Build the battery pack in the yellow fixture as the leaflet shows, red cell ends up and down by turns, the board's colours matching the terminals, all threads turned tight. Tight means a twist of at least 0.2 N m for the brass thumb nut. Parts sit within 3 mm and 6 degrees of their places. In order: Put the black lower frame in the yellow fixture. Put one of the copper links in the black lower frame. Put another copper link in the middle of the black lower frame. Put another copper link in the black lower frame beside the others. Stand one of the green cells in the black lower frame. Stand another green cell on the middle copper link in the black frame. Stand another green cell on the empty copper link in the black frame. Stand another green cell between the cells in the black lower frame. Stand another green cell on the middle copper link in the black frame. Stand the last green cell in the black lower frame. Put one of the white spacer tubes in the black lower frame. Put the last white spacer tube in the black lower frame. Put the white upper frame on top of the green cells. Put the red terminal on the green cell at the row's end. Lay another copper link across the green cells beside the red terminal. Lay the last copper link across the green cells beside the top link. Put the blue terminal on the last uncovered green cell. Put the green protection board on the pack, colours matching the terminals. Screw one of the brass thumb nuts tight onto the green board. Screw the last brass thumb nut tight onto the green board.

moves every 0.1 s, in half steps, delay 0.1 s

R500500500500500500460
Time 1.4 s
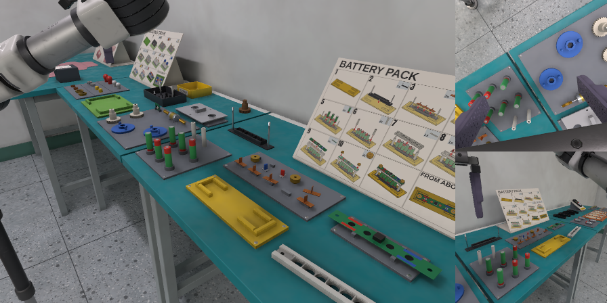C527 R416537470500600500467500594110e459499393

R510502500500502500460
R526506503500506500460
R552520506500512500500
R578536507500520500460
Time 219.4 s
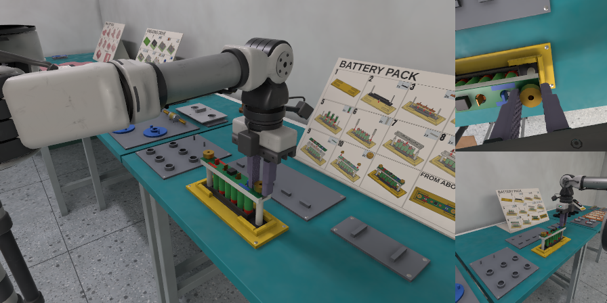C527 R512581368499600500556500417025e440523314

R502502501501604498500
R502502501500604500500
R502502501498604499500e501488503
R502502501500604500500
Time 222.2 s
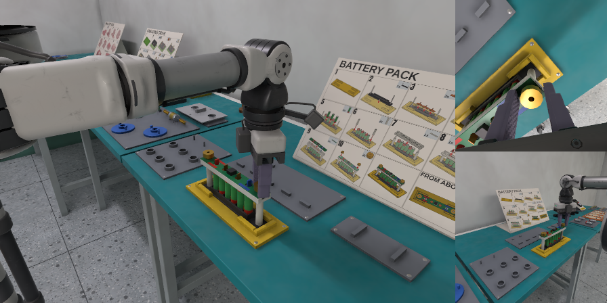C527 R512581369500600500524500403032e440521314

R500500500499396502500
R500500500500396500500
R500500500500396500500
R500500500500396500500
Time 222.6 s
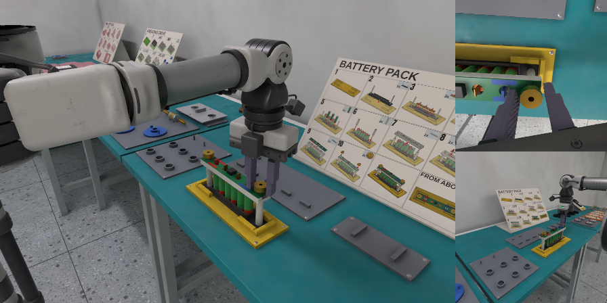C527 R512581369500600500585500448032e440524314

R500500500500396500500
R500500500500396500500
R500500500500396500500
R500500500499396502500
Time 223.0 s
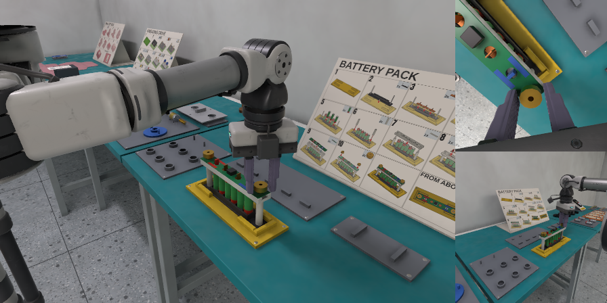C527 R512581369500600500597500523032e441526314

R500500500499396502500
R500500500500396500500
R500500500500396500500
R500500500500394500483
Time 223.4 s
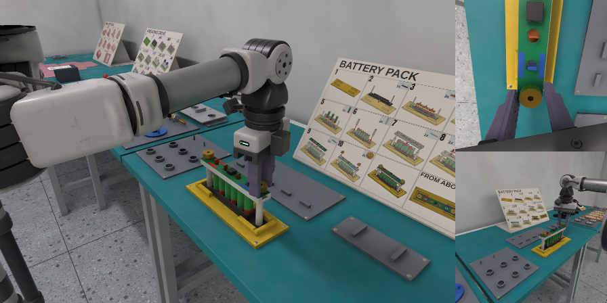C527 R512581369500600500553500585032e441528314

R500500500500394500500
R500500500500404500500e504512502
R500500500500440500500
R500500500500478500500
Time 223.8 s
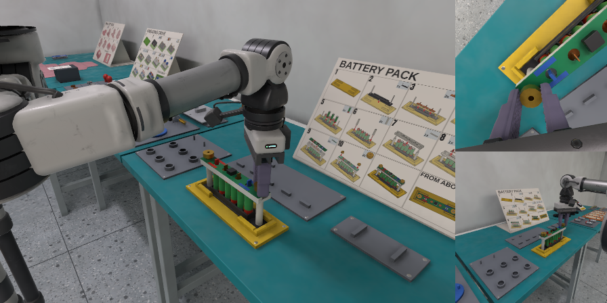C527 R512581369500600500483500599025e441530314

hold
hold
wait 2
R500500500500544500500
R500500500500588500500
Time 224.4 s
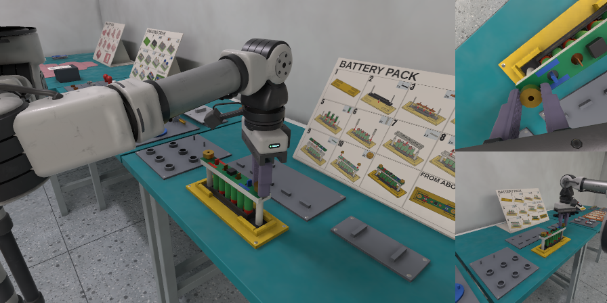C527 R512581369500600500483500599025e441531314

R500500500500602500500
R500500500500602500500e502496501
R500500500500604500500
R500500500500604500500
